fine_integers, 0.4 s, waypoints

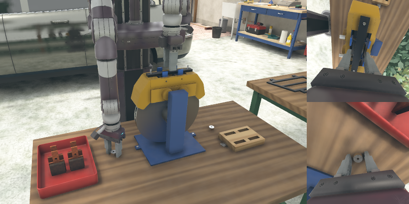R 379 -244 715, 1 0 -100, -74 -67 -1, 40. L 373 5 1070, 1 0 -100, 100 1 1, 40. Base. Camera 1196 -398 1377, -82 33 -46, 37 93 1
37870,-24438,71488,-28696,12735,-170,4000,37338,461,106994,22063,22250,120,4016,0,0,0

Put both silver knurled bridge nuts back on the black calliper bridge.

37880,-24434,71487,-28699,12736,-174,4000,37142,2975,109263,20950,23314,130,4016,2,-1,-1
